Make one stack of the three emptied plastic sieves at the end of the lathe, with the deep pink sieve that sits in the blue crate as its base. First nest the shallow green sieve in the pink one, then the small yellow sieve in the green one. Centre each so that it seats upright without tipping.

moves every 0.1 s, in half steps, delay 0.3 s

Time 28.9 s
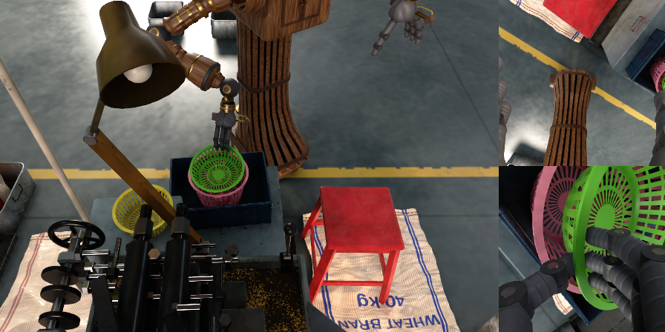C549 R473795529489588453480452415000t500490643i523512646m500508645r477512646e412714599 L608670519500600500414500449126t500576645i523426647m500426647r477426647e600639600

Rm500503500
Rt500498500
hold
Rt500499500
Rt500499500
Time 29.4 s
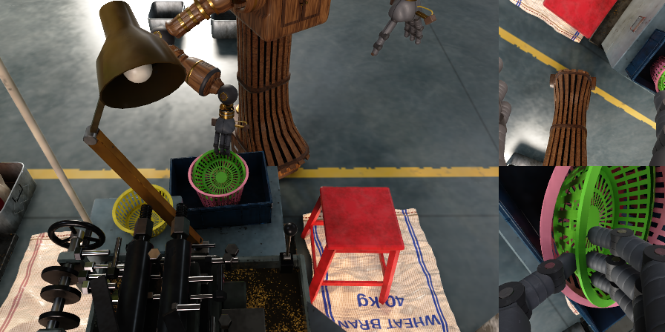C549 R474799528491591460479459411006t500487643i523515646m500511646r477515646e414718600 L609670519500600500414500449126t500576645i523426647m500426647r477426647e600639600

Rr500499500
R499498502 L499498502
R497498505
hold
R501500498
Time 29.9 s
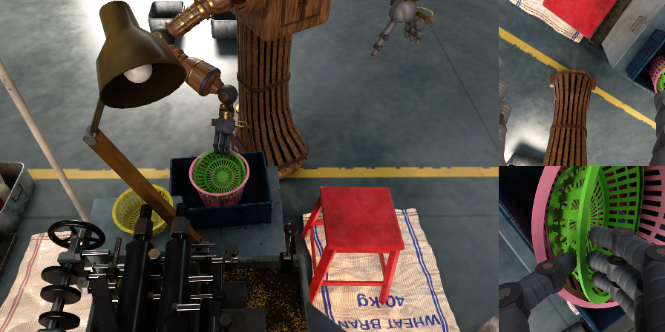C549 R473799529491591460479459411008t500486643i523515646m500511646r477515646e414718601 L608671519500600500414500449126t500576645i523426647m500426647r477426647e599639600

hold
L499498502
R499498502
R499498502502500499500
R498490501512500497500 L498500501
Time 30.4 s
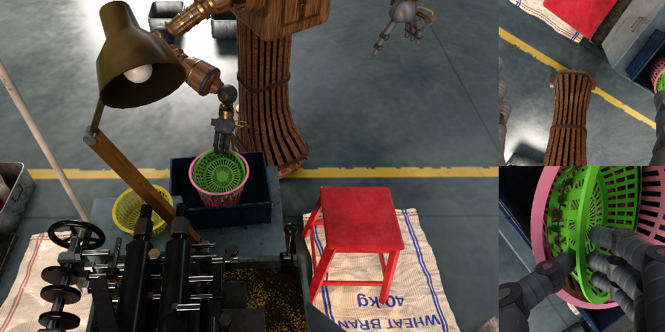C549 R473799529491591460479459411008t500486643i523515646m500511646r477515646e414718600 L609671519500600500414500449126t500576645i523426647m500426647r477426647e600640600

R499482498524502495500
R499478496531502493500t500499500m500503500r500501500
R499478496531502493500t500498501i500501500m500504500
R502478499531502491500t500497501
R503480503531502491500m500503500r500501500
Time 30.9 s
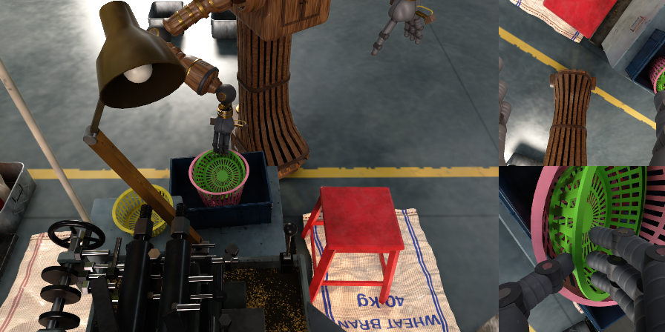C549 R473797529492595468478468408008t500486643i523515646m500511646r477515646e413711594 L608670519500600500414500449126t500576645i523426647m500426647r477426647e600639600

R507488508529502493500t500498501m500502501r500501500
R510500512527502494500t500498501
R508512512519502494500
R503522512
R502528514
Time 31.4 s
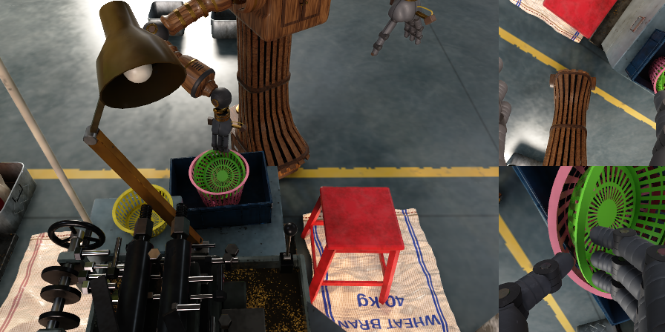C549 R474793530499600497474497403015t500483644i523516646m500516646r477516646e414705585 L608671519500600500414500449126t500576645i523426647m500426647r477426647e599639601

R503530516 L499496502
R502532512 L499500498
R501536510
R500536508
R499534504
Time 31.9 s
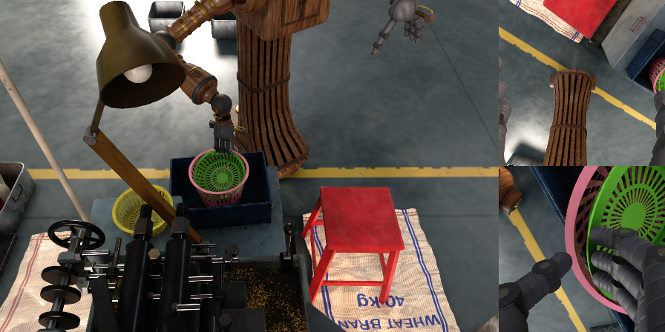C549 R476798533502600505474505404016t500482645i523516646m500516646r477516646e417717590 L608670520500600500414500449126t500576645i523426647m500426647r477426647e600640600

R500528500
R500518500 Le497488505
R501494498
R499470496498500501500
R497456497487500504500
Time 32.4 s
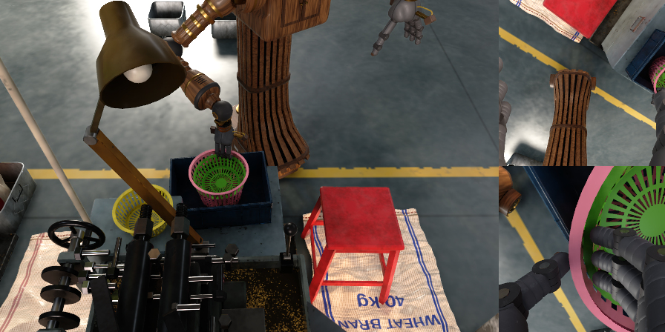C549 R476808535502600505474505404017t500482645i523516646m500516647r477516646e422728596 L608670519500600500414500449126t500576645i523426647m500426647r477426647e600641599

R498452501475500507500
R501450502469500509500
R501454502471500509500
R502472501482500503500
hold
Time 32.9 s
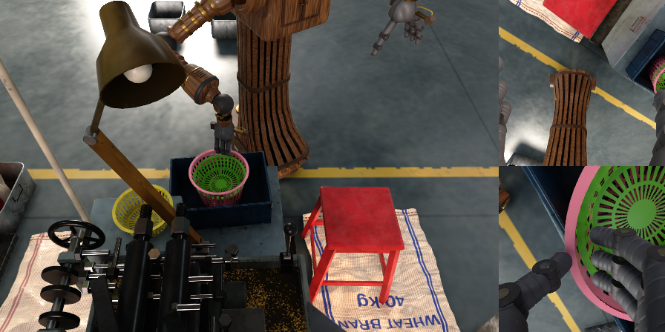C549 R475802534499600498473498404017t500482645i523516646m500516647r477516646e416717593 L608671519500600500414500449126t500576645i523426647m500426647r477426647e600640600

R500500500500500500500
hold
hold
hold
hold
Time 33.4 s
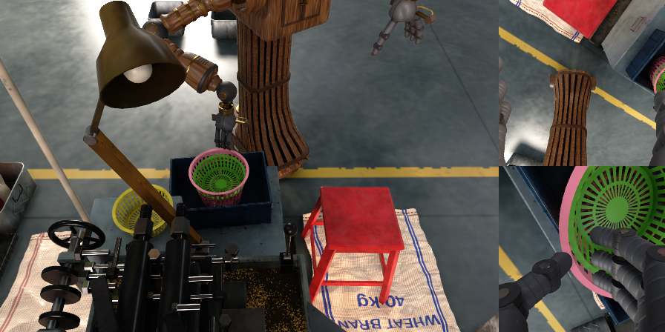C549 R476794534495598482474481405017t500482645i523516646m500516647r477516646e412704588 L609671519500600500414500449126t500576645i523426647m500426647r477426647e600639600

R502500499
R503500497
L499498502
R499498502
R500498500 L502500501
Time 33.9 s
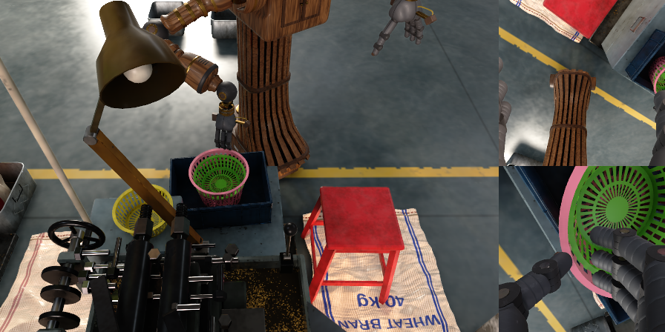C549 R476794534495598482474481405017t500482645i523516646m500516647r477516646e412705588 L609671519500600500414500449126t500576645i523426647m500426647r477426647e600639600

hold
R504504501t500492500i500509500m500508500r500509500 L502500499
R504510507502502499500t500488500i500512500m500512500r500512500
R503514512m500510500
R504514513502504499500
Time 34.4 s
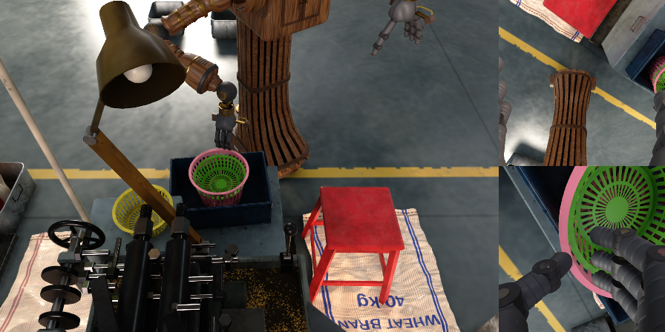C549 R476794533495598482474481405017t500482645i523516646m500516647r477516646e412706589 L608671519500600500414500449126t500576645i523426647m500426647r477426647e600639600

R504516513504504499500t500497500i500502500 L498498501
R504516513
R503520510502502499500 L500500500
R502526506
R501530502
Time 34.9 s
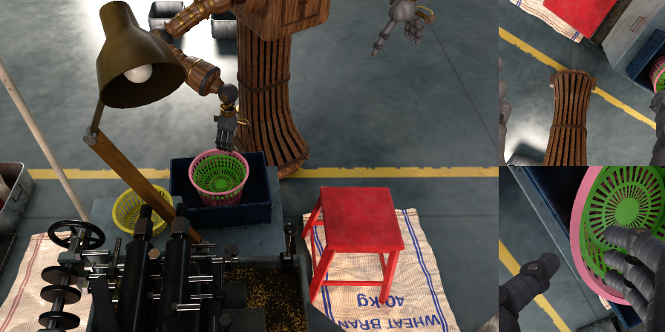C549 R477798536495599484472483406039t500471645i523528646m500527647r477528646e414715595 L608670519500600500414500449126t500576645i523426647m500426647r477426647e600639600

R501532502
R501536502
R501538502
R502534499
R499526498
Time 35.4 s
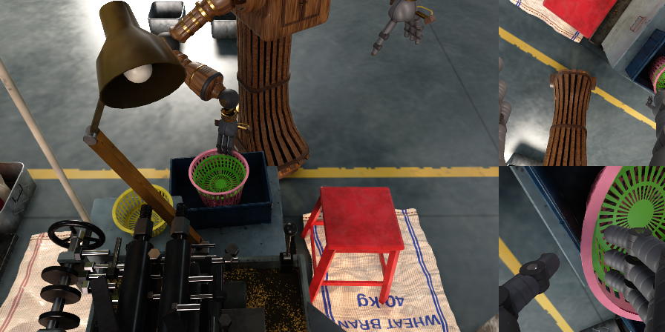C549 R478805537495599485471484406039t500471645i523528646m500527647r477528646e419726602 L608670519500600500414500449126t500576645i523426647m500426647r477426647e600640600

R499508498
R499480498
R497454497494500502500
R497438497483500505500
R499434498473500508500
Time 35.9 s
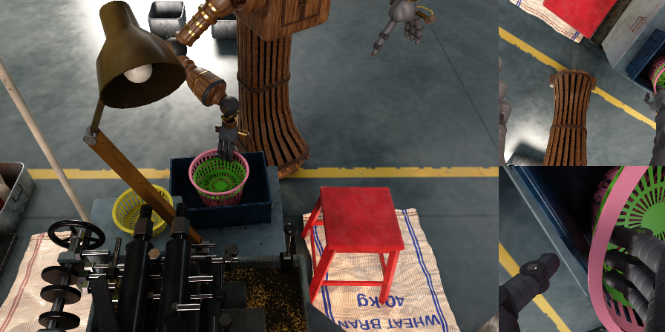C549 R478813537495599485471484406039t500471645i523528646m500527647r477528646e424734607 L608670519500600500414500449126t500576645i523426647m500426647r477426647e600640600

R500434500469500509500
R501448502473500508500
R500476500
R498496499 L499502498
hold
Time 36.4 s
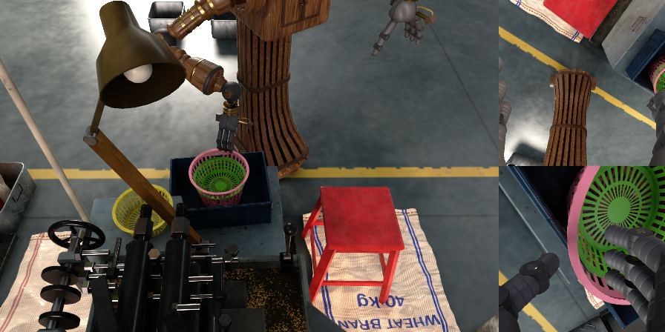C549 R477797536490594468472467410039t500471645i523528646m500528647r477528646e415719601 L609671520500600500414500449126t500576645i523426647m500426647r477426647e600639601

hold
R491480484498510501500 L499498502
R481458464495520504500
R474444447491528505500
R469436438489532505500 L502500499
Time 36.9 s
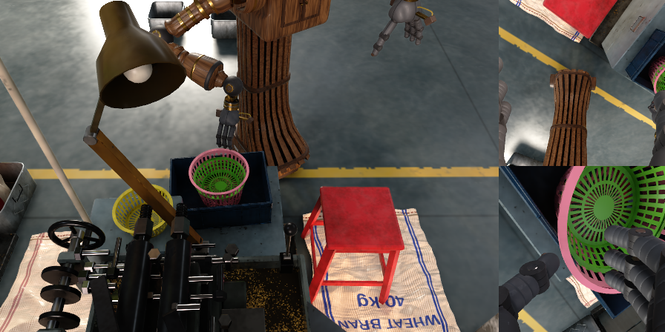C549 R477794536489592463473461412039t500471645i523528646m500528647r477528646e413717601 L608671519500600500414500449126t500576645i523426647m500426647r477426647e600641600

R465430433488532510500
R465428431484530511500
R465428433483528511500
R464428434483524513500
R464428434484520515500
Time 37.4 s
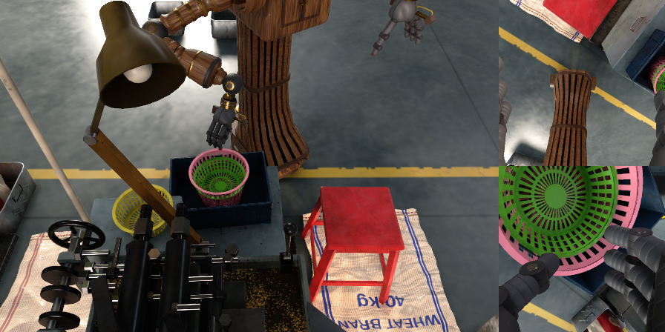C549 R470779521474588460454452425039t500471645i523528646m500528647r477528646e413702584 L609671519500600500414500449126t500576645i523426647m500426647r477426647e600639600

R463430432486516515500
R462432430486510515500
R462434430486506515500
R459438427488500514500
R456444423489496512500
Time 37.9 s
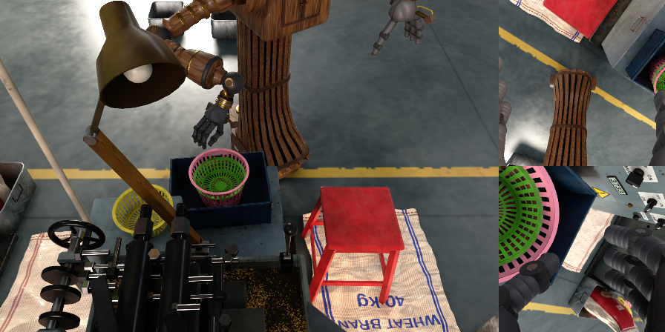C549 R459760503455577455446437444039t500471645i523528646m500528647r477528646e416703579 L609670519500600500414500449126t500576645i523426647m500426647r477426647e600639600

R453450420492492507500
R452458416494488502500
R451466412499482498500
R451472412505480494500
R449478413508478491500
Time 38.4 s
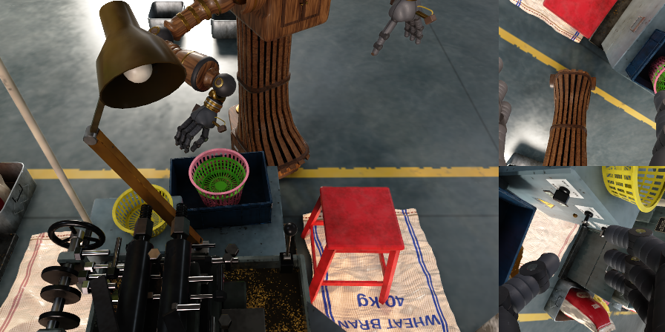C549 R448743482448568448454426451039t500471645i523528646m500528647r477528646e419701574 L609670519500600500414500449126t500576645i523426647m500426647r477426647e600639600

R452486416512478490500 L500498500
R465494425512480490500 L503502497
R478500440510482493500
R488502468507488496500 L502500501
hold
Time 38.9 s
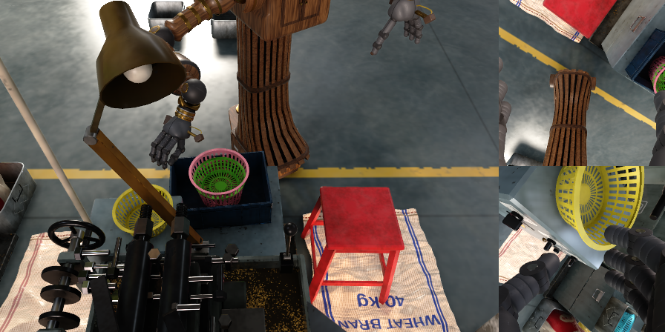C549 R433736459461573444459432439039t500471645i523528646m500528647r477528646e422701569 L608670520500600500414500449126t500576645i523426647m500426647r477426647e600639600

hold
hold
L498498501
hold
R499514496t500509500i500492500m500491500r500492500
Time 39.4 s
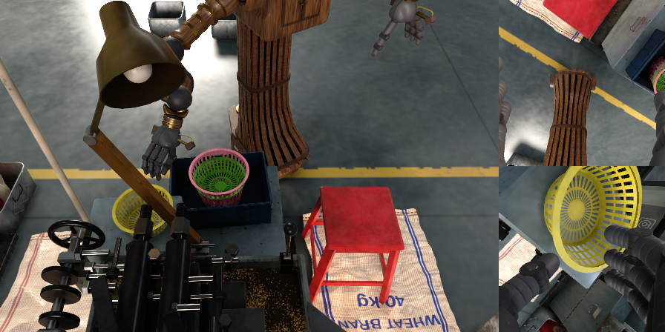C549 R430737450469578445462437432039t500471645i523528646m500528647r477528646e429707564 L609671519500600500414500449126t500576645i523426647m500426647r477426647e600640600

R499540490t500512500i500488500m500487500r500488500
R498560486t500512500i500488500r500488500
R495568485t500506500i500495500r500495500
R494562485t500501500i500499500m500498500r500499500
R495546489t500505498i500498499m500497499r500498499 L500500500
